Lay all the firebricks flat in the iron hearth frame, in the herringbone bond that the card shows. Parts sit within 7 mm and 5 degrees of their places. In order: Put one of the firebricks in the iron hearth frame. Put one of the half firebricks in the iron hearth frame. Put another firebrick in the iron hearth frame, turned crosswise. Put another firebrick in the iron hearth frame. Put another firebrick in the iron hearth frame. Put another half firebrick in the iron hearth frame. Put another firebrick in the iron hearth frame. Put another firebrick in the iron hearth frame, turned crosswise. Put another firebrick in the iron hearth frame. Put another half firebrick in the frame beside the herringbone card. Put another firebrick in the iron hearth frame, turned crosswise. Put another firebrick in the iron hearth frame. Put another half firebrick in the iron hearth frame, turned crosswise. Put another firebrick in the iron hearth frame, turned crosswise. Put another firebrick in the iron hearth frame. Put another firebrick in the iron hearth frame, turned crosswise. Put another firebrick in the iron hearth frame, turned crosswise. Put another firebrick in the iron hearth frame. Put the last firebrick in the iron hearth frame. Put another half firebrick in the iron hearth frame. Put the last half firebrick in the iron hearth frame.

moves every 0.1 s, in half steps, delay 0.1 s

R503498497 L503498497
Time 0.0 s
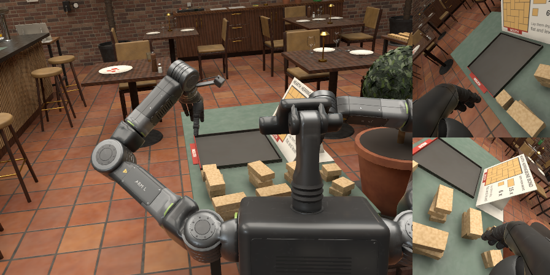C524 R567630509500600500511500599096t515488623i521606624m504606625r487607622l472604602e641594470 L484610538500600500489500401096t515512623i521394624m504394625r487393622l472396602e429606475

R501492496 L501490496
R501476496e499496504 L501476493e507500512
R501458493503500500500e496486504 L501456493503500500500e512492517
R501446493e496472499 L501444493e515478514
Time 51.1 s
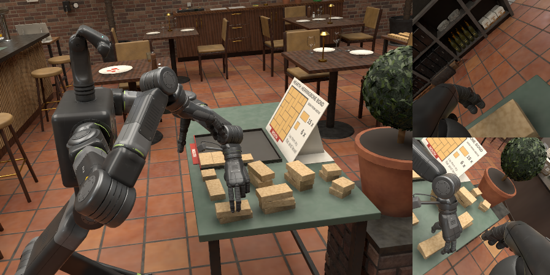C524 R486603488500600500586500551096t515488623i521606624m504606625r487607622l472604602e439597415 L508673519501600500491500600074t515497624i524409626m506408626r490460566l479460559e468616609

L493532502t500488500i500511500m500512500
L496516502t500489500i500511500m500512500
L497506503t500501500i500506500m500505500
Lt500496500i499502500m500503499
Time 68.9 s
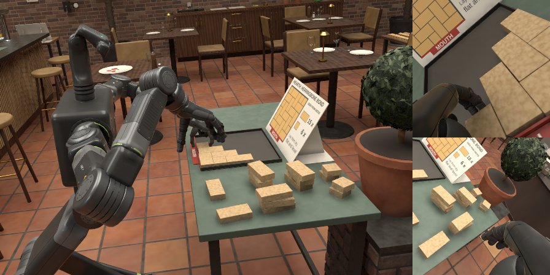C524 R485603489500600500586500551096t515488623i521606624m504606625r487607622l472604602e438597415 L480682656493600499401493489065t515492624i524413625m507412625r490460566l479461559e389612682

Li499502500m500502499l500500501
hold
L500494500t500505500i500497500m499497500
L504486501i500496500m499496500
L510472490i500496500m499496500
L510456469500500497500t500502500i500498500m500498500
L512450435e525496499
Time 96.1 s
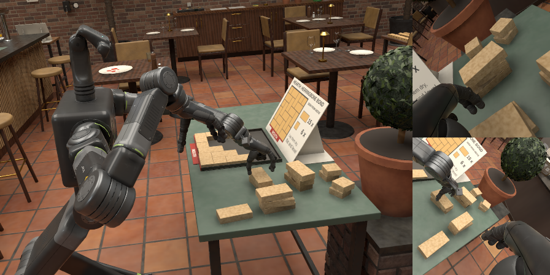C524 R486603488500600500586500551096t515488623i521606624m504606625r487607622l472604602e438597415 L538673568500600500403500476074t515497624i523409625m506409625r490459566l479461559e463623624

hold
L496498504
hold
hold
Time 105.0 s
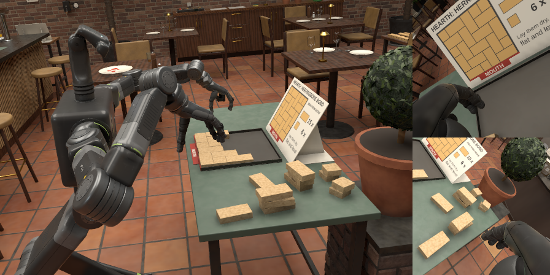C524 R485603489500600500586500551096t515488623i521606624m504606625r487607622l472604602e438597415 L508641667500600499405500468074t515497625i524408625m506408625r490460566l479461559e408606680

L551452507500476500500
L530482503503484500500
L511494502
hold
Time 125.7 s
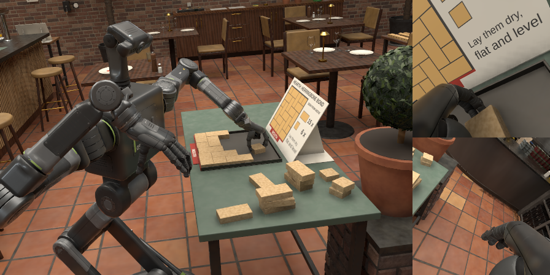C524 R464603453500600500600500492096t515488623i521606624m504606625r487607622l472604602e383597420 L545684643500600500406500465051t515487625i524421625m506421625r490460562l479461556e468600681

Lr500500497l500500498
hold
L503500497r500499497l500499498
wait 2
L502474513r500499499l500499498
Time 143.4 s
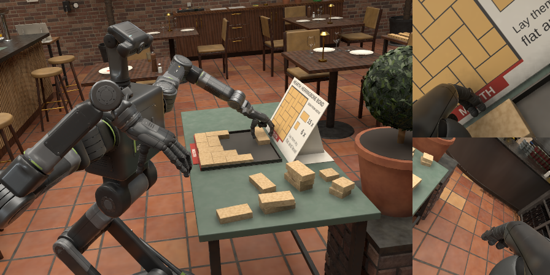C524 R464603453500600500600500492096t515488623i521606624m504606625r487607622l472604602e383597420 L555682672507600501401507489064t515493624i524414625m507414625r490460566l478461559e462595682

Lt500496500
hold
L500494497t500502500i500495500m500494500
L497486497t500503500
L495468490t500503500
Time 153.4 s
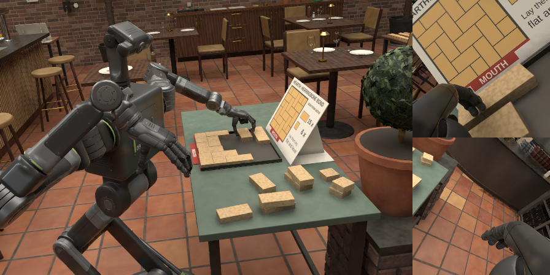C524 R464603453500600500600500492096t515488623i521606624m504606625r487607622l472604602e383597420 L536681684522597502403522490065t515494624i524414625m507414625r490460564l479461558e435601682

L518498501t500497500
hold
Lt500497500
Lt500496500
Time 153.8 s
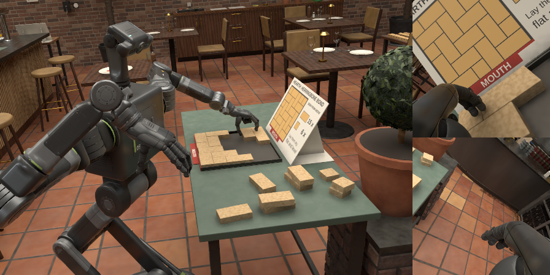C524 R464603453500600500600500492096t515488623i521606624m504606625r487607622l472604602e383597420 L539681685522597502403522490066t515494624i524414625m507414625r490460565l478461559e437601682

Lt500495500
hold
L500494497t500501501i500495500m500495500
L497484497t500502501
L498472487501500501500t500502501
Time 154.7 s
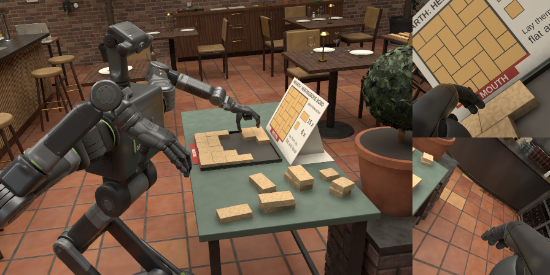C524 R464603453500600500600500492096t515488623i521606624m504606625r487607622l472604602e383597420 L540672674519598502402519489073t515497624i524409625m507409625r490460566l478461559e436601682

L532470372499496513500
L535478369499496513500
L535482369499496513500e599516502
L537484367498496514500e617512495
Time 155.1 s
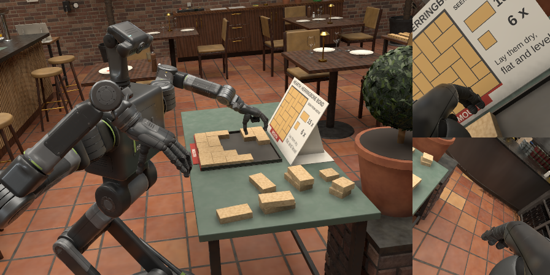C524 R464603453500600500600500492096t515488623i521606624m504606625r487607622l472604602e383597420 L545668652512599501402512486074t515498624i524409625m507409625r490460566l478461559e445604683

L538486369498496514500e627506487
L541490368498496514500
L544492371499496510500
L547496371499496507500
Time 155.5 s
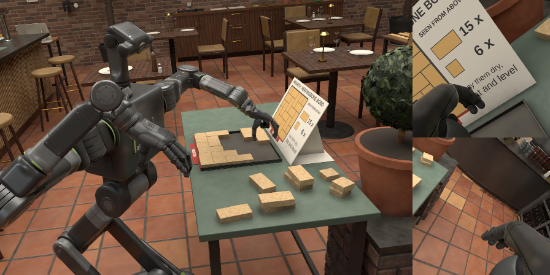C524 R464603453500600500600500492096t515488623i521606624m504606625r487607622l472604602e384597420 L552665626503600500401503483074t515498624i524409625m507409625r490460566l478461559e470606680

L550498374500496503500
L558500376500496500500
L565502380500494500500e623492407
L576508390500494500500e610490400
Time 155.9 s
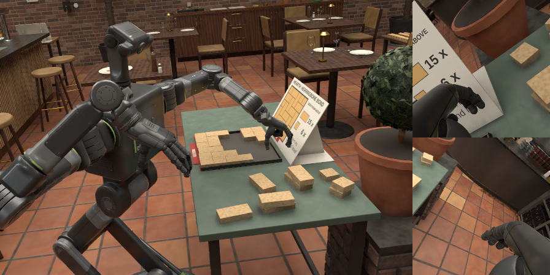C524 R464603453500600500600500492096t515488623i521606624m504606625r487607622l472604602e383597420 L564666598500600500402500479074t515498624i524409625m507409625r490460566l478461559e503605663

L587510401500494500500e594494399
L600516416499496499500e579504401
L611518431499496499500e566508400
L617524451500496497500e555512403
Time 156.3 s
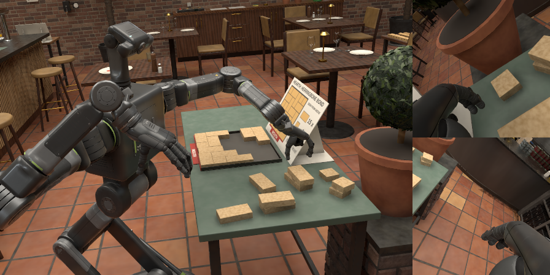C524 R464603453500600500600500492096t515488623i521606624m504606625r487607622l472604602e383597420 L583669581500600500403500476074t515498624i524409625m507409625r490460566l478461559e520604642

L622530466500496497500e545518405
L603540484
L576540495499498499500
L542532501
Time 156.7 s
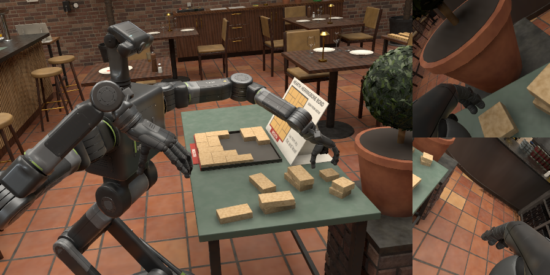C524 R464603453500600500600500492096t515488623i521606624m504606625r487607622l472604602e383597420 L602675575500600500403500474074t515498624i524409625m507409625r490460566l478461559e526607628

L520516505
hold
hold
L497500503501500499500
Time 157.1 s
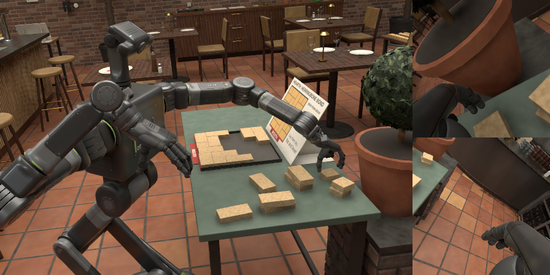C524 R464603453500600500600500492096t515488623i521606624m504606625r487607622l472604602e383597420 L607678575500600499404500474074t515498624i524409625m507409625r490460566l478461559e527610623

hold
hold
L500520503t500496500i500503500m500503500
L500538503t500490500i500509500m500508500
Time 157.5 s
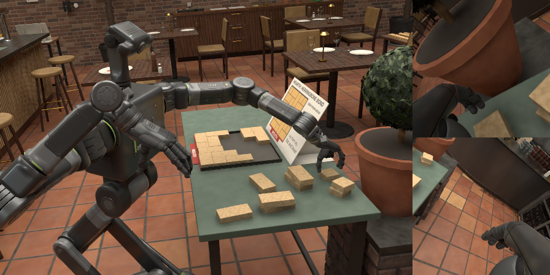C524 R464603453500600500600500492096t515488623i521606624m504606625r487607622l472604602e383597420 L607679575501600500404501474074t515498624i524409625m507409625r490460566l478461559e527610623

L500538503t500487500i500512500m500512500
L500518503t500488500i500512500m500512500
L499506501t500499500i500501500m500501500
Lt501489499i499503500m500502499r500499499l501500499
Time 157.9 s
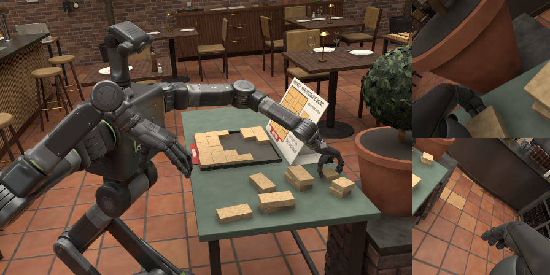C524 R464603453500600500600500492096t515488623i521606624m504606625r487607622l472604602e383597420 L607685576501600500404501474054t515488624i524419625m507419626r490460566l478461559e527613622

Lt501477497i499509499m499508498r500500497l501500497
Lt502470494i499514498m499513497
Lt502472494i499514498r500500497l501500497
L494484503t503470493i499517497m500516496r500500497l501499498
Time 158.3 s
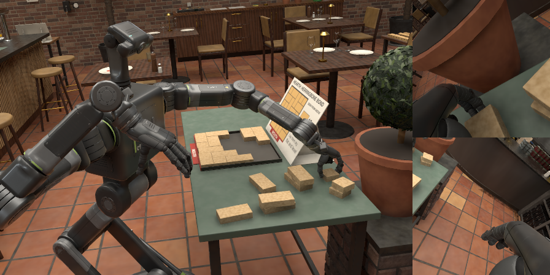C524 R464603453500600500600500492096t515488623i521606624m504606625r487607622l472604602e383597420 L606685575501600500404501474051t515485624i524419625m506419625r490460563l479461556e527614622

L485456505499498501500l501499498
L459430508499492501500r500500497l500500498e491460538
L423416515500482500500l500500498e482452560
L392422528500472500500e474458572
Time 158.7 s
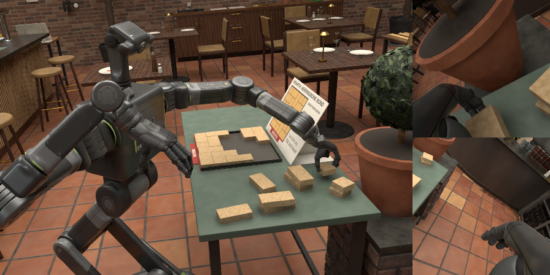C524 R465603453500600500600500492096t515488623i521606624m504606625r487607622l472604602e383597420 L601677577500600500405500470051t515486624i524420625m507419625r490460559l479460554e527610626

L380434541500466500500r500499498l500499498e470470570
L383448561499460501500e463478572
L391460582500454503500e460486569
L404472599500450503500m499515497r500499499l500499499e452494575
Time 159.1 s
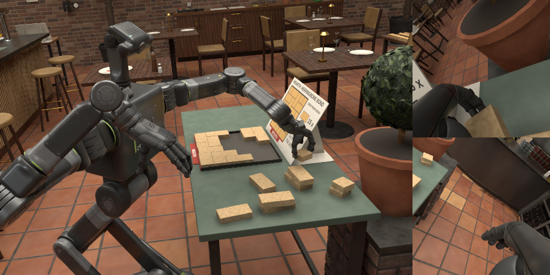C524 R464603453500600500600500492096t515488623i521606624m504606625r487607622l472604602e383597420 L576664588501600499417501444051t515486624i524420625m507420625r490459557l479459552e518603644

L415482612500450503500e446498573
L423488623501450501500
L431494627500454503500r499499499
L434500630500454503500
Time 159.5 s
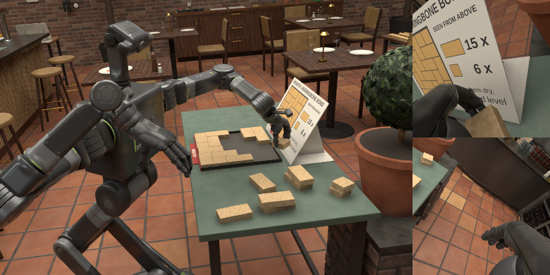C524 R464603453500600500600500492096t515488623i521606624m504606625r487607622l472604602e383597420 L563661608501600500436500423051t515486624i524420625m506420625r490459557l478459551e510602656

L435502628500458503500
L434506627501460501500
L432508625501460501500
L431510624501462501500e400508551
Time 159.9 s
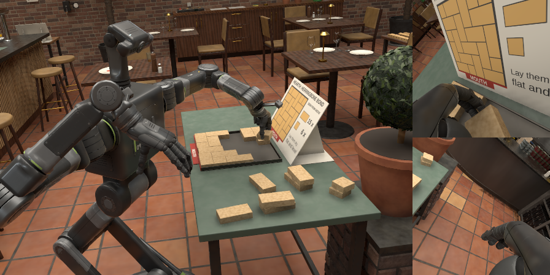C524 R464603453500600500600500492096t515488623i521606624m504606625r487607622l472604602e383597420 L548663637501600499464500407051t515486624i524420625m506420625r490458556l478458551e488604673

L431512621501464501500e398510547
L431516621501464501500e394512540
L433518618500464500500
L433526618500466500500
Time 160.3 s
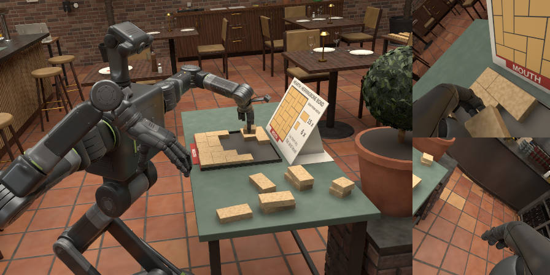C524 R464603453501600500600499492096t515488623i521606624m504606625r487607622l472604602e383597420 L536665658500600499485500401051t515486624i524420625m506420625r490458556l478458551e473606680

L435530617501466501500
L445534599501472501500e432500508
L463538575500478500500e459504503
L480530542500488500500e480504501
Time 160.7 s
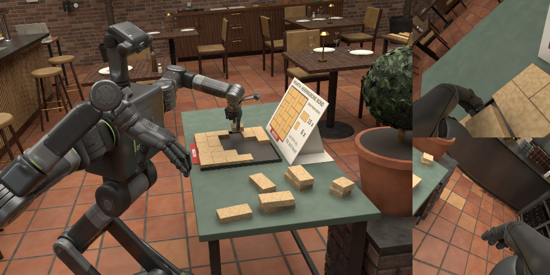C524 R464603453500600500600500492096t515488623i521606624m504606625r487607622l472604602e383597420 L523673682500600499508499400051t515486624i524420625m506420625r490458556l478458551e454606683

L492514517
L500500503503498500500
hold
hold
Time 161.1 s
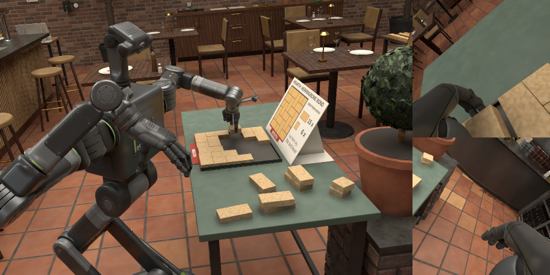C524 R464603453500600500600500492096t515488623i521606624m504606625r487607622l472604602e383597420 L522675684500600500511500401051t515486624i524420625m506420625r490458556l478458551e453606683

L500498497
hold
L501506496
L505518494
L505528494
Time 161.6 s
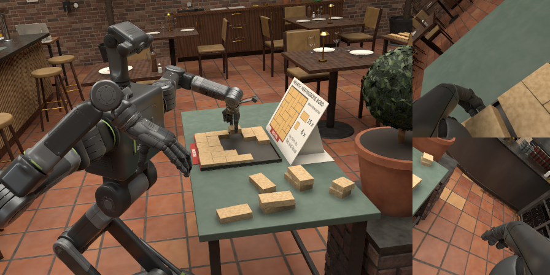C524 R464603453500600500600500492096t515488623i521606624m504606625r487607622l472604602e383597420 L522677684500600500511500401051t515486624i524420625m506420625r490458556l478458551e454606683

L504530496
L500526497t502469493i498516498r500499500
L501518499
L501510499
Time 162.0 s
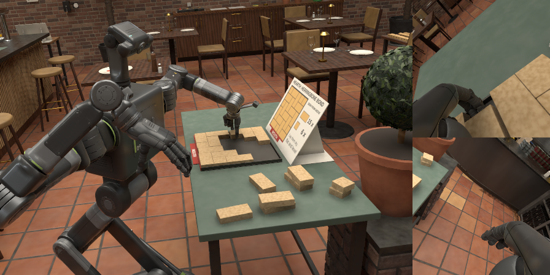C524 R464603453500600500600500492096t515488623i521606624m504606625r487607622l472604602e383597420 L523683684500600500511500401051t515486625i523420625m506420625r490457556l478458551e456606683

L501504499
L500502497
hold
hold
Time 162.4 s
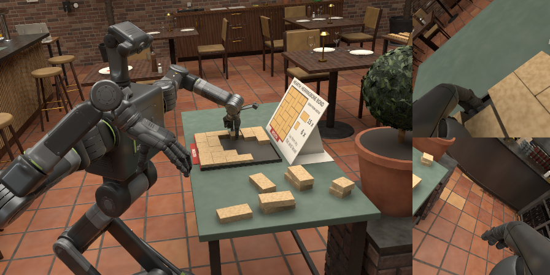C524 R464603453500600500600500492096t515488623i521606624m504606625r487607622l472604602e383597420 L523684684501600500511500401051t515486625i523420625m506420625r490457556l478458551e457606683

L501500499t501476495i499512498m500511497
Lt500492499i500504499m500504499
Lt500501500i500499500m500499500
L501498499t500501500i500499500m500499500
L503494497504502501500t500501500i500498500m500498500
L503492497507502501500t500502500i500498500m500498500
L503490497510500501500t500506500i500495500m500495500r500501501l500501501
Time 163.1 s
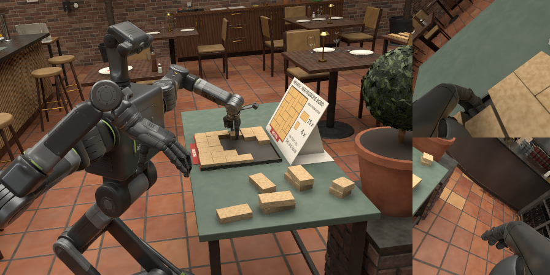C524 R464603453500600500600500492096t515488623i521606624m504606625r487607622l472604602e383597420 L523684684500600501510501401056t515488624i523417625m506417625r490457556l478458551e457606683

L501492499510500501500r500502504
L500494506507500501500t500503500i500498500m500498500l501502505
L498496514i500501500r500501507l501501504
L496498521t500499500m500501500
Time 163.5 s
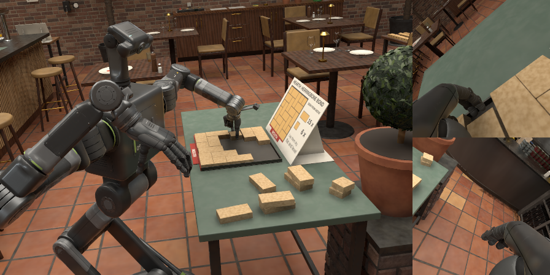C524 R464603453500600500600500492096t515488623i521606624m504606625r487607622l472604602e383597420 L523682685499600507510507401065t515494624i523414625m506413625r490459561l479461555e458605683

L498498523r500500504l500500504
L501498523t500498500r500500502
L499498521r500500502l501501502
L499498518t500498500l501500501e492506500
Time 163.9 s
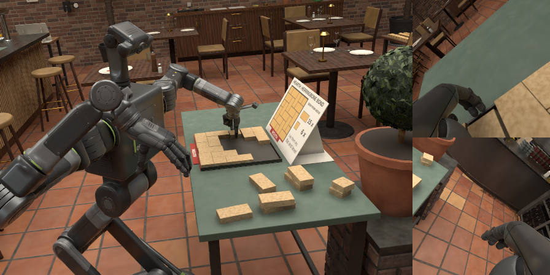C524 R464603453500600500600500492096t515488623i521606624m504606625r487607622l472604602e383597420 L522683690499600507510507401064t515493624i523414625m506414625r490460565l478461559e456605683

L499498516
Lt500498500l500500501
hold
hold
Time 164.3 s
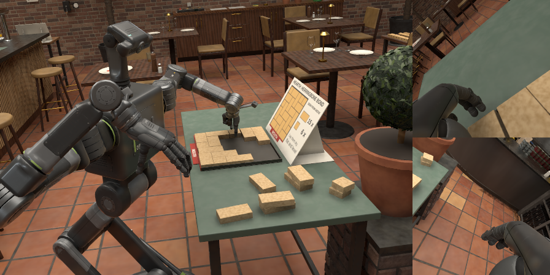C524 R464603453500600500600500492096t515488623i521606624m504606625r487607622l472604602e383597420 L522682692500600507510507401065t515494624i523414625m506414625r490460566l479461560e455605683

L501490496t501500500i500497500m500497500
L502480489t500503500i500494500m500495500
L510460474500506500500t500504500m500495500
L520444455499514501500
L534440422497526500500
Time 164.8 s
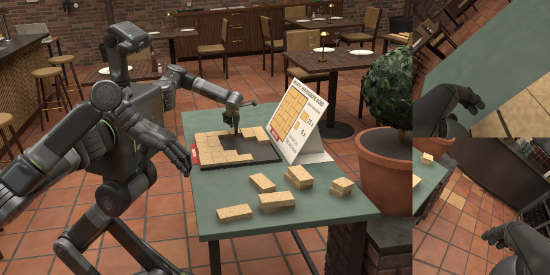C524 R464603453500600500600500492096t515488623i521606624m504606625r487607622l472604602e383597420 L523677689500600507508507401073t515497624i523409625m506409625r490460566l479461560e455605683

L547448397494534500500
L557458378494540500500e552506494
L558466374496542502500e568508489
L558476374496544502500
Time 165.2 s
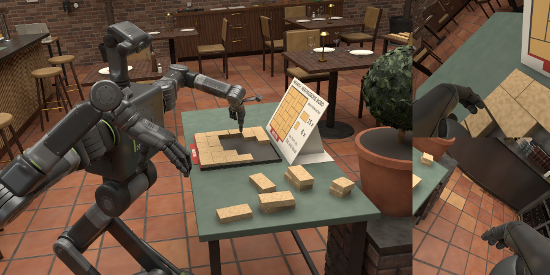C524 R464603453500600500600500492096t515488623i521606624m504606625r487607622l472604602e383597420 L532668669501600504484504401074t515497624i523409625m506409625r490460566l479461560e464606682

L561480371494544500500
L559486369493544502500
L558488371496544502500
L559490372499544501500
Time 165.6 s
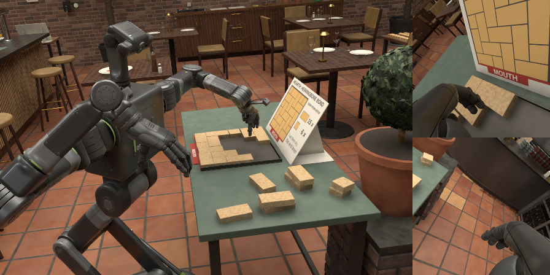C524 R464603453500600500600500492096t515488623i521606624m504606625r487607622l472604602e383597420 L543664643500600500456500410074t515497624i523409625m506409625r490460566l479461560e481605676

L561494371500546500500
L559496369499544499500
L559500369499544499500
L558502371500544500500e584492433
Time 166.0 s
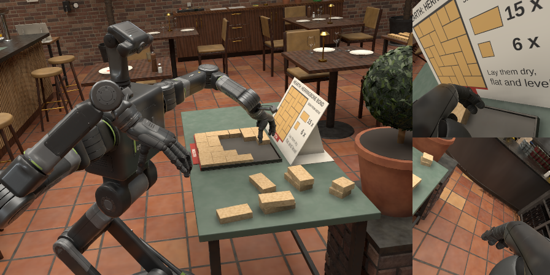C524 R464603453500600500600500492096t515488623i521606624m504606625r487607622l472604602e383597420 L555663617500600500431500428074t515497624i523409625m506409625r490460566l479461560e500605665

L558504371500544500500
L558506371499544499500
L557512372499544499500
L555518376499542499500
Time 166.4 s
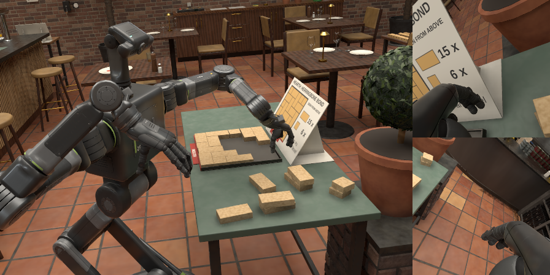C524 R464603453500600500600500492096t515488623i521606624m504606625r487607622l472604602e384597420 L565664594500600500414500449074t515497624i523409625m506409625r490460566l479461560e512604653

L553526382499540499500e551506419
L542532408499532499500
L528534441500522500500
L513524474
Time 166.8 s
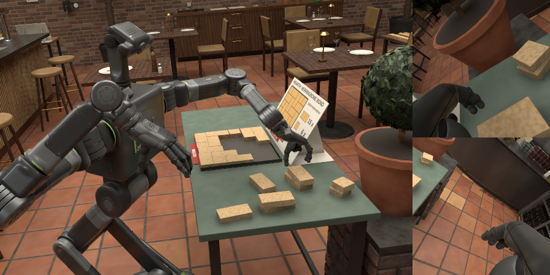C524 R464603453500600500600500492096t515488623i521606624m504606625r487607622l472604602e383597420 L575669571500600500404500474074t515498624i523409625m506409625r490460566l479461560e522605637

L504510493499504499500
L499500501
hold
hold
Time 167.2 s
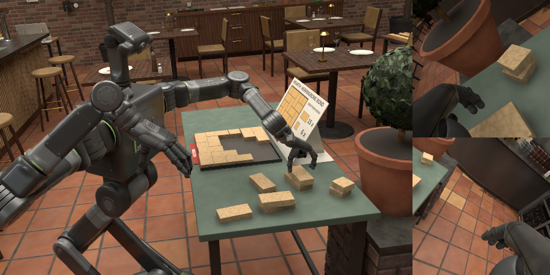C524 R464603453500600500600500492096t515488623i521606624m504606625r487607622l472604602e383597420 L577672568500600500402500479074t515498624i523409625m506409625r490460566l479461560e524606635

hold
L499520501t500497500i500504500m500503500
L499538501t500491500i500509500m500509500
L499538501t500488500i500513500m500512500
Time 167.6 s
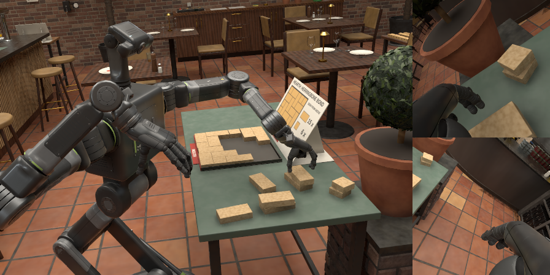C524 R464603453500600500600500492096t515488623i521606624m504606625r487607622l472604602e383597420 L577675568500600500402500479071t515496624i523411625m506410625r490460566l479461560e524608634

L500520500t500488500i500512500m500512500
L499506501t500490500i500505500m500507500
Lt500496500i500502500m500501500
Lt501484498i500507499m500506498r500500497l500499498
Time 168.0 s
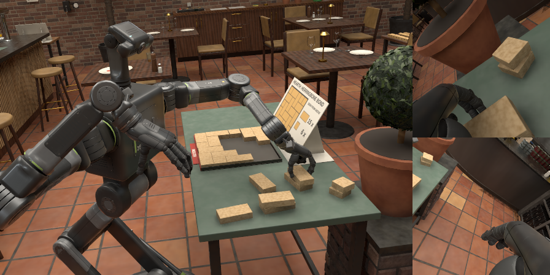C524 R464603453500600500600500492096t515488623i521606624m504606625r487607622l472604602e383597420 L577678568500600500402500479053t515488625i523420625m506420626r490460566l479461560e524609634

L499502501t502474495i499513498m500512497l501500497
Lt502471494i499515498m499515496r500500497l501500497
Lt502469493i499518497m499517496r500500497l501499498
L499498501r500500497l501499498
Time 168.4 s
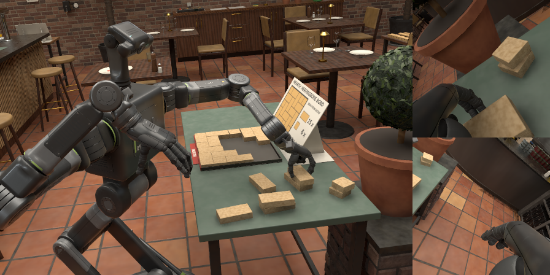C524 R464603453500600500600500492096t515488623i521606624m504606625r487607622l472604602e383597420 L576679568500600500402500479051t515486624i524420625m506420625r490460563l479461557e524609634

L495486509500496500500r500500497l500500498
L488468522500490500500r500500497l500500498
L473452546499480499500
L452444578500468500500t503469493r500499497l500499498e469472559
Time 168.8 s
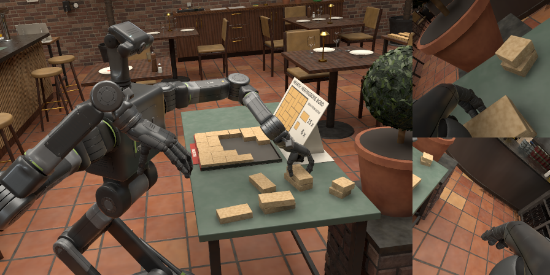C524 R465603453500600500600500492096t515488623i521606624m504606625r487607622l472604602e383597420 L575677569500600500403500476051t515487625i524421625m506421625r490460560l479460554e523609635

L436454604500458500500
L430464616500452500500
L429476617500450500500r500499499l500499498
L429482617501450501500
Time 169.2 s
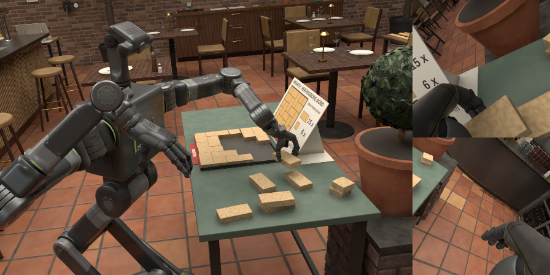C524 R464603453500600500600500492096t515488623i521606624m504606625r487607622l472604602e383597420 L563668590501600499415500448051t515487625i524421625m506421625r490459557l478459552e513605652

L428488618501450501500
L427490616500450503500m500515496r499499499
L426494617499448501500
L428498618501450501500
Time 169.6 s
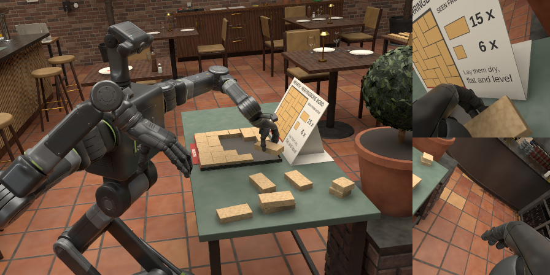C524 R464603453500600500600500492096t515488623i521606624m504606625r487607622l472604602e383597420 L549666613501600499437500422051t515487625i524421625m507421625r490458556l478458551e498605667

L426502620501450501500
L429502617501450501500
L429506617501448501500e400498546
L429510617501448501500e395502542
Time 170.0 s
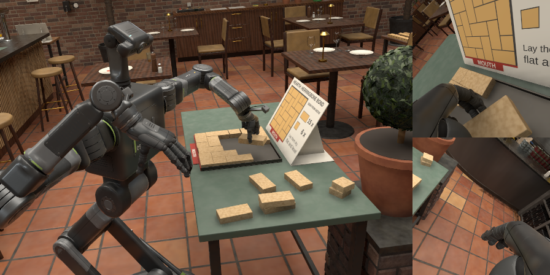C524 R464603453500600500600500492096t515488623i521606624m504606625r487607622l472604602e383597420 L535667637501600500467500406051t515487625i524421625m507421625r489457556l478458551e479604677

L430516613500452500500e395504530
L433520610500452500500e403500522
L441528595501458501500
L458532568501470501500
